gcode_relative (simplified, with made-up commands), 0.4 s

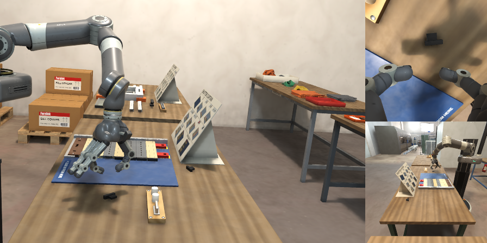R 26 -484 67, -10 -4 -99, -83 56 6, 43, tips 0 -34 158, 30 125 156, 0 32 160, -30 119 162. Base. Camera -1060 -1020 541, 94 26 -23, 29 -95 9

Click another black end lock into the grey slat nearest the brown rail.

G91 G1 X-33.7 Y-16.7 Z-15.2 A-2.0 B0.2 C7.1 S42.9
